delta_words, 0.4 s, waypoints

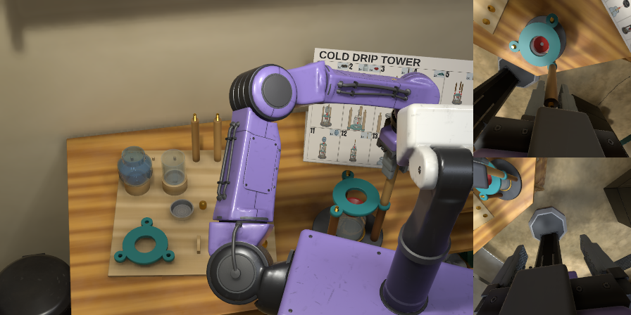R 444 969 778, 0 100 0, 96 0 -28, 94. L 356 1100 974, 0 100 0, 87 0 50, 27. Base. Camera 1377, 2 74 67, 100 -2 0

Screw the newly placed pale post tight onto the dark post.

R right 0 L left 1 away 1 ccw 15 close 14 B500500500
